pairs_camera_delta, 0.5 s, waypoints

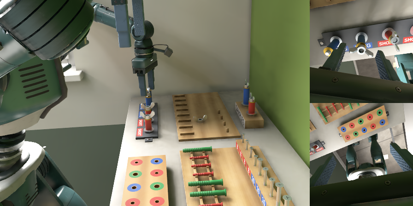R -42 -132 646, 7 93 36, -18 36 -91, 110. L -26 -49 1199, 7 93 36, -38 36 -85, 61. Base. Camera 1333, -7 -93 -36

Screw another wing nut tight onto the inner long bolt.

L: position x=+0 y=+1 z=+0 rotation rx=-2.1 ry=-27.6 rz=-10.6 grip=+4
